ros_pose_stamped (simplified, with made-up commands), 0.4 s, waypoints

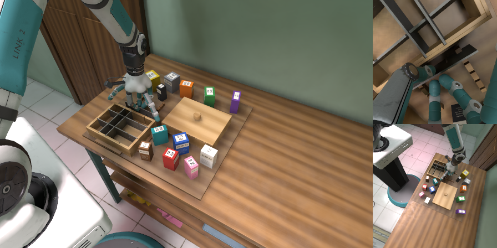R 504 281 56, -11 -3 -99, 97 21 -12, 11, tips 0 -12 147, 112 -36 129, 8 12 147, -9 12 146, -112 -36 129. Base. Camera 149 -304 685, 48 46 -75, 68 -73 -1
pose: {position: {x: 0.5039, y: 0.2807, z: 0.0556}, orientation: {x: -0.625, y: -0.778, z: 0.046, w: 0.036}}
gripper: {position: 0.0114}
thumb: {thumb_x: 0.0000, thumb_y: -0.0120, thumb_z: 0.1471}
index: {index_x: 0.1118, index_y: -0.0362, index_z: 0.1293}
middle: {middle_x: 0.0085, middle_y: 0.0117, middle_z: 0.1466}
ring: {ring_x: -0.0085, ring_y: 0.0118, ring_z: 0.1463}
little: {little_x: -0.1118, little_y: -0.0362, little_z: 0.1293}
base: {forward: 0.0000, left: 0.0000, turn_left: 0.000}

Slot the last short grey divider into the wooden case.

pose: {position: {x: 0.5036, y: 0.2812, z: 0.0467}, orientation: {x: -0.626, y: -0.778, z: 0.045, w: 0.036}}
gripper: {position: 0.0111}
thumb: {thumb_x: 0.0000, thumb_y: -0.0122, thumb_z: 0.1471}
index: {index_x: 0.1115, index_y: -0.0360, index_z: 0.1296}
middle: {middle_x: 0.0084, middle_y: 0.0117, middle_z: 0.1464}
ring: {ring_x: -0.0091, ring_y: 0.0120, ring_z: 0.1464}
little: {little_x: -0.1115, little_y: -0.0360, little_z: 0.1296}
